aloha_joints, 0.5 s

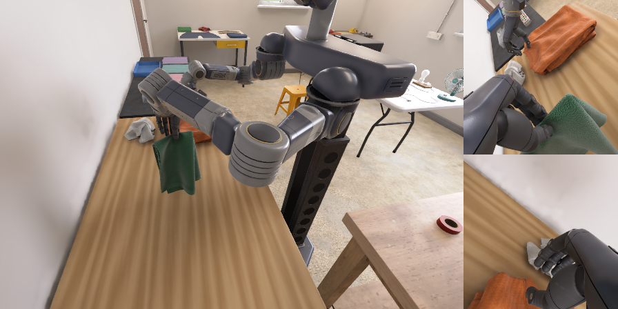R joints 82 65 -83 106 52 -63 22, 500 -353 983, 9 0 -100, 100 -1 9, 30, tips 15 25 124, 21 69 125, 4 69 125, -12 70 122, -27 71 109. L joints 30 97 -85 81 121 -69 -45, 482 19 1095, 0 0 -100, 4 100 0, 3, tips 15 -35 125, 18 -53 126, 3 -53 125, -13 -49 122, -28 -49 109. Torso joints 616. Base. Camera 448 661 1507, -19 -76 -62, -98 22 4
[0.532, 1.693, -1.476, 1.415, 2.115, -1.198, -0.780, 0.03, 0.015, -0.035, 0.125, 0.018, -0.053, 0.126, 0.003, -0.053, 0.125, -0.013, -0.049, 0.122, -0.028, -0.049, 0.109, 1.434, 1.134, -1.452, 1.845, 0.914, -1.099, 0.380, 0.31, 0.015, 0.025, 0.124, 0.021, 0.069, 0.125, 0.004, 0.069, 0.125, -0.012, 0.070, 0.122, -0.027, 0.071, 0.109, 0.616, 0.000, 0.000, 0.000]

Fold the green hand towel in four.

[0.535, 1.691, -1.477, 1.418, 2.114, -1.197, -0.781, 0.00, 0.019, -0.066, 0.111, 0.020, -0.034, 0.118, 0.004, -0.045, 0.121, -0.012, -0.047, 0.121, -0.028, -0.049, 0.109, 1.434, 1.134, -1.452, 1.845, 0.914, -1.099, 0.380, 0.31, 0.015, 0.025, 0.124, 0.021, 0.070, 0.125, 0.004, 0.069, 0.125, -0.013, 0.069, 0.121, -0.027, 0.071, 0.109, 0.616, 0.000, 0.000, 0.000]
